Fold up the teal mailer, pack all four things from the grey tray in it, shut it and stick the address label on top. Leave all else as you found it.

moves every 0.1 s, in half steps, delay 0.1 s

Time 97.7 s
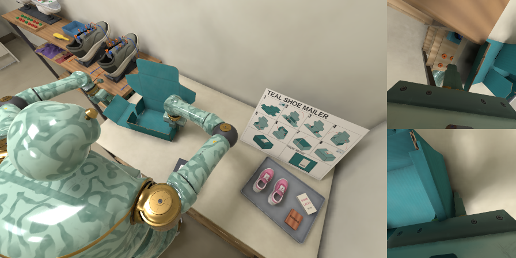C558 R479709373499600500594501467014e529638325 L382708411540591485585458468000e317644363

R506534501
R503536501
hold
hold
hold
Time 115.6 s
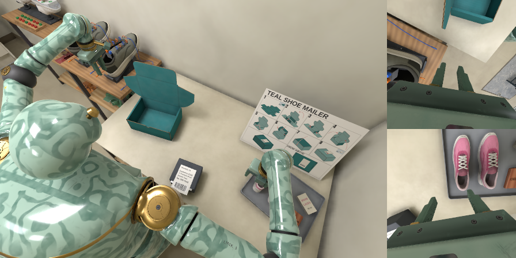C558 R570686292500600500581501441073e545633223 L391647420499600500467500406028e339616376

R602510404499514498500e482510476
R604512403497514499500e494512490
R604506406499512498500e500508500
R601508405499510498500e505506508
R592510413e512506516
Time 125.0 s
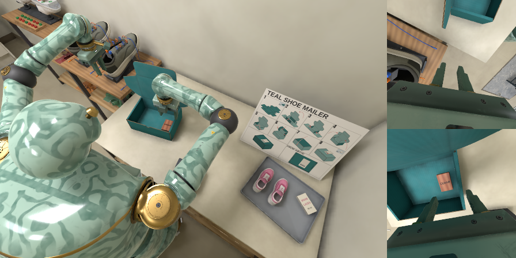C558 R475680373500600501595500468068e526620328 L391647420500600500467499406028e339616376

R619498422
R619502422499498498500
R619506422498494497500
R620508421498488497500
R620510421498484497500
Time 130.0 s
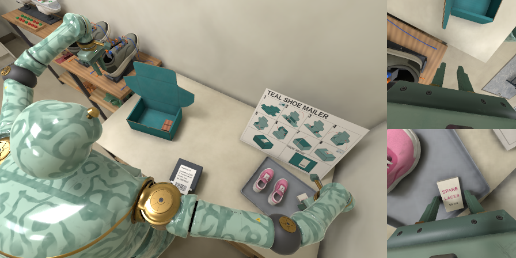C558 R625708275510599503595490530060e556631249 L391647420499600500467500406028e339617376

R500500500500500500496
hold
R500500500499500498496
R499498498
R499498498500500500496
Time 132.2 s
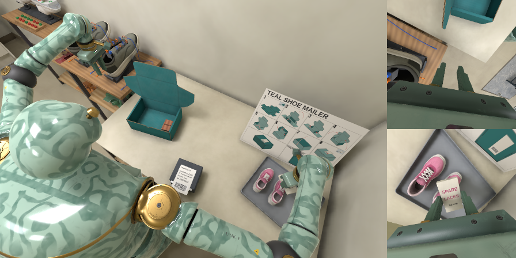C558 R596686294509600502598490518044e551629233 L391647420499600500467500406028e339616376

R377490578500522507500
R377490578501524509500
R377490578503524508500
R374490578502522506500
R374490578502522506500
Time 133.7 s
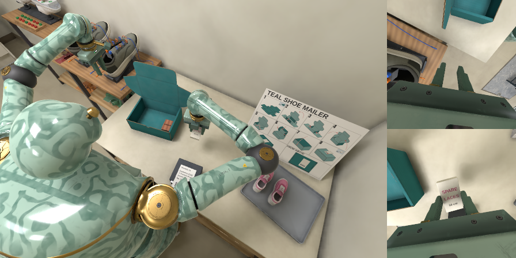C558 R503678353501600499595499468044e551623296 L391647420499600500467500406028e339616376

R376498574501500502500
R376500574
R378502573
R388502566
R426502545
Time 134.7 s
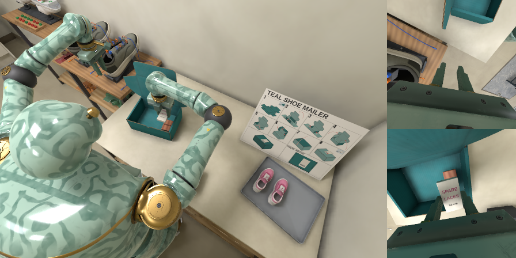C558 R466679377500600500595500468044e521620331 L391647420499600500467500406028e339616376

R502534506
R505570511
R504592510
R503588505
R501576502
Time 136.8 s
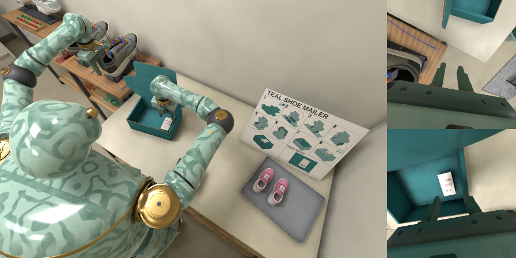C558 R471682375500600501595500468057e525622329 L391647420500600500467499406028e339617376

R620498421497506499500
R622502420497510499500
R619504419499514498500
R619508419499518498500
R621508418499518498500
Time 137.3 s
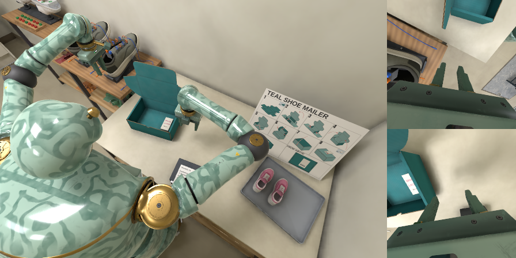C558 R500679356500600501593501462064e548621303 L391647420499600500467499406028e339617376

R620510417497518499500
R620510417497518499500
R620510417497518499500
R621510418499518498500
R620510417499518498500
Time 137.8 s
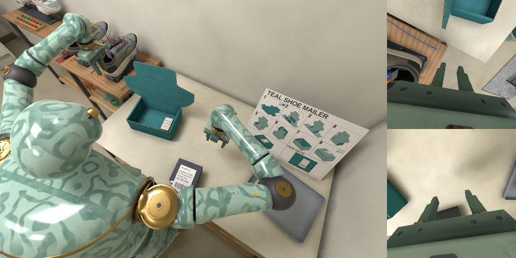C558 R529682336499600500586501448064e557625269 L391647420499600500467499406028e339617376

R620510417498518497500
R620508417498518497500
R618508418499520498500
R618510418499518498500
R617510419499514498500
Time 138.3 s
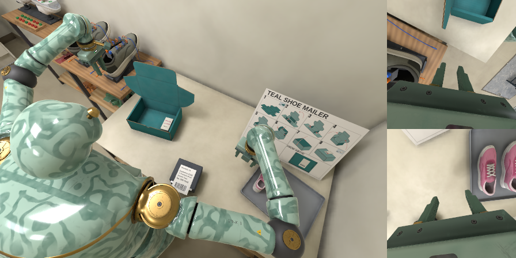C558 R559684315500600500576501435064e554628244 L391647420499600500467500406028e339617376

R606508425499510498500
R569504449
R530502476
R507500493
hold
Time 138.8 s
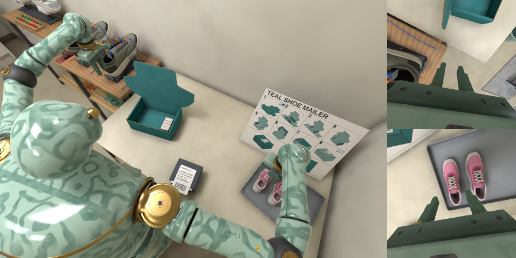C558 R580686301499600501571501430064e551628235 L391647420499600500467500406028e339617376

hold
hold
R507530500
R514562503
R514578503500502500500
R510574501
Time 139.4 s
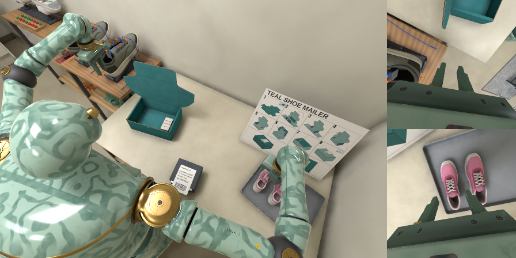C558 R581692301500600500571500429064e552628236 L391647420499600500467500406028e339617376

R504562500
R502548499
R500528500
hold
hold
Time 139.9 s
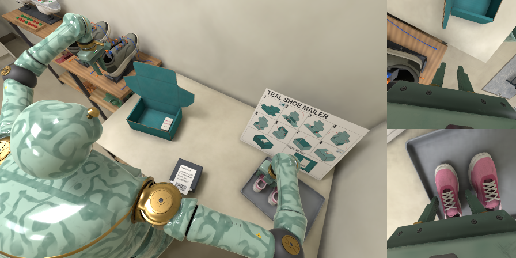C558 R583707301500600500570500429064e553629240 L391647420499600500467500406028e339617376

R499498498
R499498498499500498460
R499498498499500498460
R500498500500500500460
R500500500500500500490
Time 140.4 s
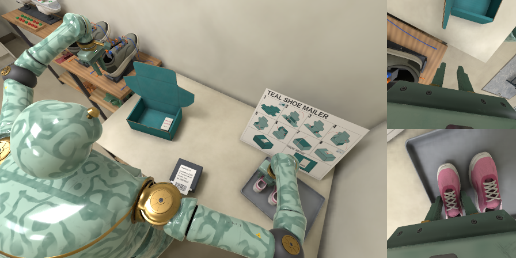C558 R583706301500600500570500429043e553629240 L391647420499600500467500406028e339617376

R500500500500500500490
R499500498500500500490
R499500498500500500490
R499500498500500500490
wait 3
R496442500
R487392506
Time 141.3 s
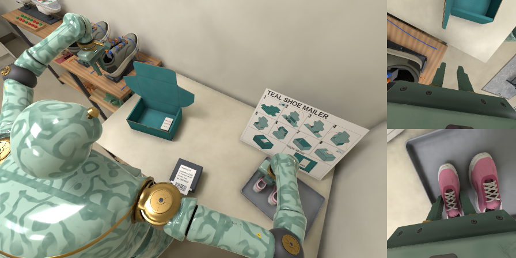C558 R583707301500600500570500429039e553629240 L391647420499600500467500406028e339617376

R457386525501498502500
R421416548
R396450564500492500500
R383472570500486500500
R378482573499482503500
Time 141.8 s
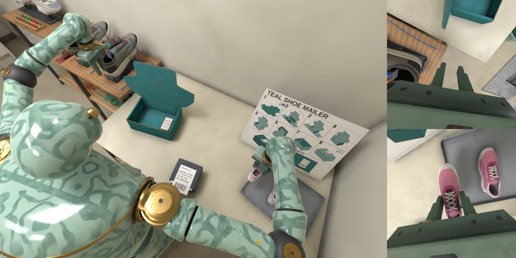C558 R569685309501600500572499431039e553627240 L391647420499600500467499406028e339617376

R376484574499482503500
R376484574501482502500
R375484572501482502500e512500597
R375482572501482502500e507494607
R375482572501482502500e499490617
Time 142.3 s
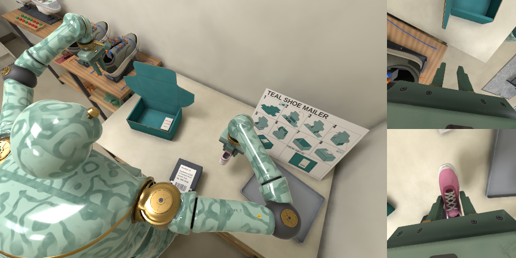C558 R538681328501600499582499443039e557628260 L391647420499600500467499406028e339617376

R377484571501482502500
R377484571501482502500
R376484570501482502500
R376486570501482502500
R377490571501482502500
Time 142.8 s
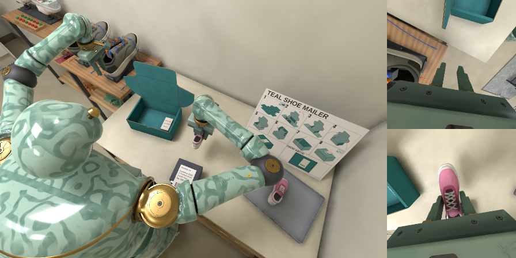C558 R504677348501600499591499458039e550624299 L391647420499600500467500406028e339617376

R377494571501484502500
R376498570501488502500
R376500570e409502599
R377500571e399506591
R379500570
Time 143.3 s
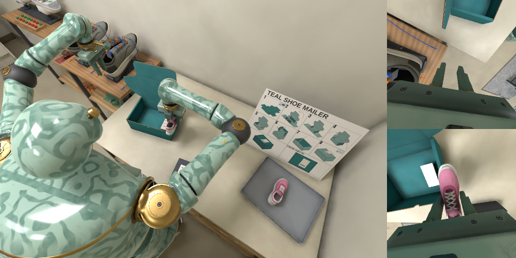C558 R476677365501600499595499468039e532623323 L391647420499600500467500406028e339617376

R379500570
R379500570
R380500569
R390502563
R429502541
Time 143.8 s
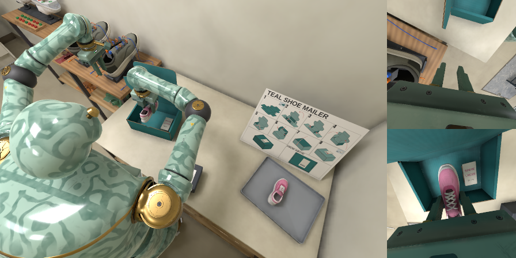C558 R445677384501600499595499468039e501623340 L391647420499600500467500406028e339617376

R471500518
hold
hold
R500498500
hold
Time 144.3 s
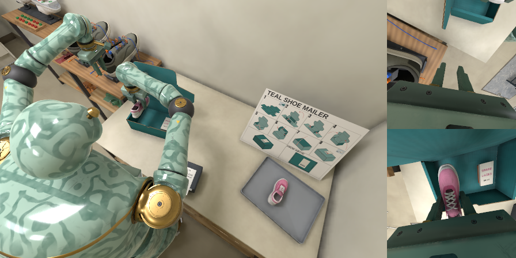C558 R436677389500600500595500468039e490624343 L391647420499600500467500406028e339617376

hold
hold
hold
R502496499
hold
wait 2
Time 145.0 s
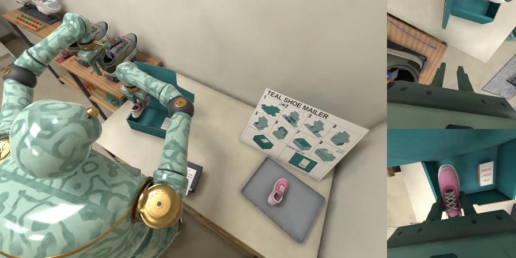C558 R436677390500600500595500468039e490623343 L391647420499600500467499406028e339617376

R499528506
R500558512
R500576512
R502576506501500502500e497558499
R501574502
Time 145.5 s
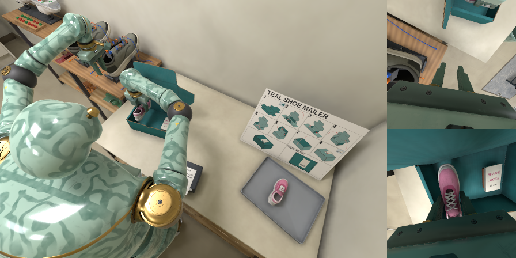C558 R436689392501600500595499468039e488630343 L391647420499600500467499406028e339617376

R501572502
R500560500
R501546497
R501524497
R500508500
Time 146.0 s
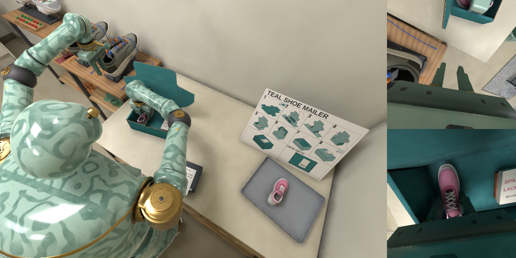C558 R436705392500600500595500468039e487641342 L391647420499600500467500406028e339617376

hold
hold
R501498497500500500510
R501498497500500500509
hold
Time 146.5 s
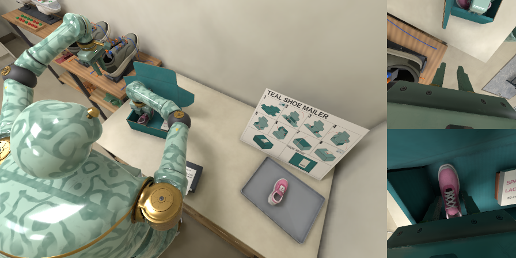C558 R436705392500600500595500468049e487642342 L391647420499600500467500406028e339617376

hold
R500490500
R500444500
R503394498
R516372488
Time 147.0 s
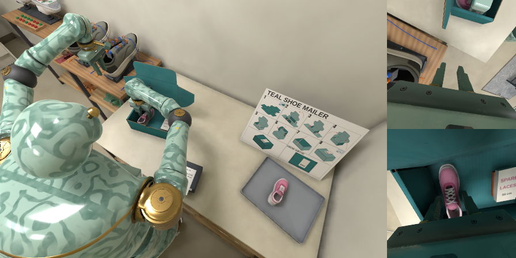C558 R437695392500600500595500468048e489636343 L391647420499600500467499406028e339617376

R536386475500500500524
R568428454
R598470435
R615494424
R617500423
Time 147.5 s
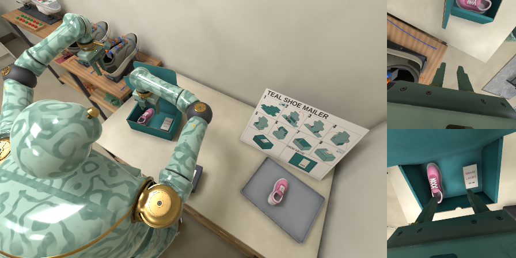C558 R452679381500600501595501468072e506625339 L391647420499600500467499406028e339617376

R616502421497502499500
R616502421497504499500
R616500421497508499500e600504411
R616500421497510499500e594506398
R618502420499510498500e584506390
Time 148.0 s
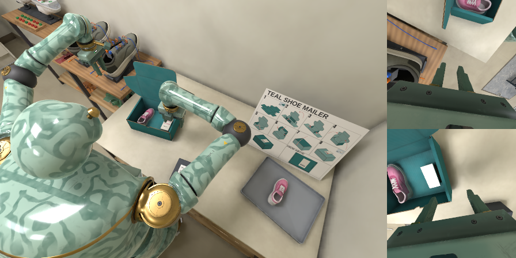C558 R485679359499600501593501463072e541625314 L391647420499600500467499406028e339617376

R618504420498510497500
R618508420496512498500
R619508422497512499500
R618508420499512498500
R618508420499512498500
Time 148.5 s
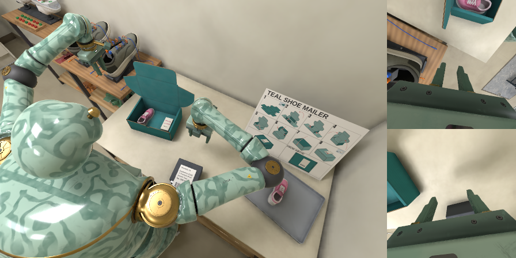C558 R511680341499600500589501455072e554627288 L391647420499600500467499406028e339617376

R619508419499510498500
R619508419499510498500
R618508418499512498500
R618508418497512499500
R617508419496512498500
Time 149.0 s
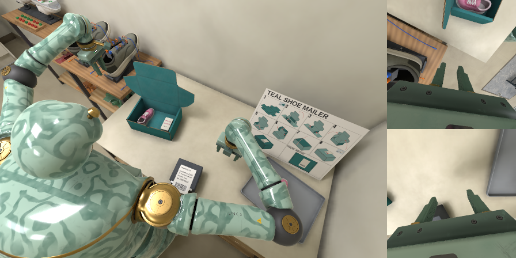C558 R540682321499600501584501446072e557628253 L391647420499600500467500406028e339617376

R619508419498512497500
R618508418499512498500
R618508418499510498500e478500443
R617508419499510498500e481502460
R615508420499510498500e486502471
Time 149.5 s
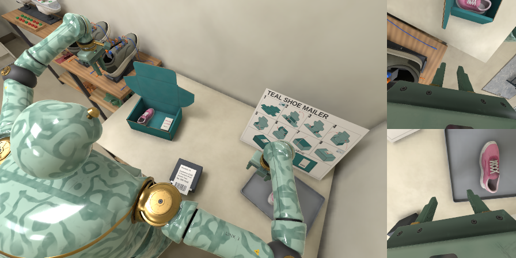C558 R570684301499600500579501438072e551627233 L391647420499600500467500406028e339617376

R612508419499508498500e491504482
R605506426e497508492
R568504450499502498500
R531500478
hold
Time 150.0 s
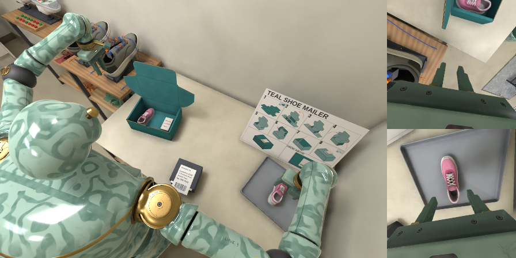C558 R593686284498600501575502434072e549628229 L391647420499600500467500406028e339616376

hold
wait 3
R499500498
hold
R499500498
hold
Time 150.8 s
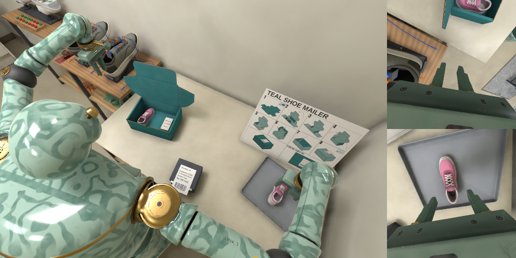C558 R593686284499600500575501434072e549628229 L391647420499600500467500406028e339616376

hold
R505530508499502498500
R512562519
R513578520
R509576513502502499500
R503564505
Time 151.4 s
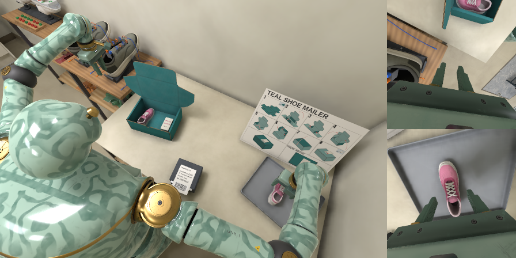C558 R595698288499600499575500433072e551628234 L391647420499600500467499406028e339616376

R501550502
R502528499
R499510498
hold
hold
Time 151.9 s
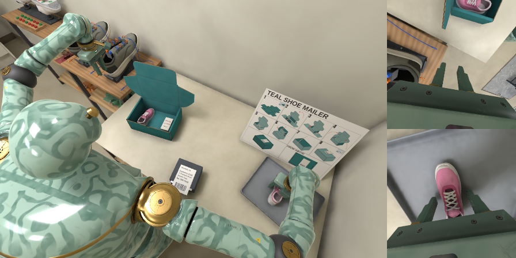C558 R596707288500600500574500433072e552629237 L391647420499600500467500406028e339616376

hold
R500500500500500500460
R500500500500500500460
R500498500500500500460
R499498498500500500490
R499500498500500500490
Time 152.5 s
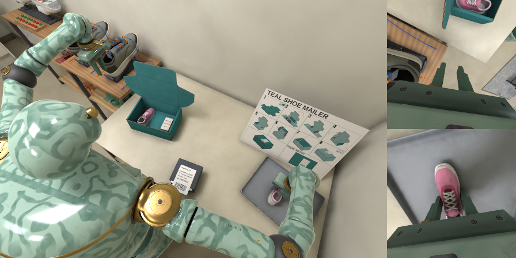C558 R596707288500600500574500433042e552629237 L391647420499600500467500406028e339616376

R499500498500500500490
R500500500500500500490
R500498500500500500490
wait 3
R496442500
R487390506e488498474
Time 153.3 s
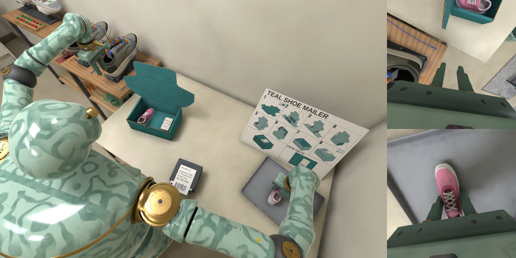C558 R596707288500600500574500433039e551628236 L391647420499600500467500406028e339616376

R456388528e492500479
R422420552501496502500
R396452571501492502500
R383474577499488503500
R379484582499484503500
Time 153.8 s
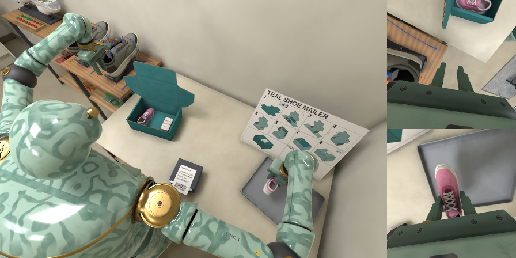C558 R582686297500600500576500435039e550628233 L391647420499600500467499406028e339617376

R379486582501484502500
R376486581501484502500
R375486579501484502500
R375486579499484503500
R376486581501484502500
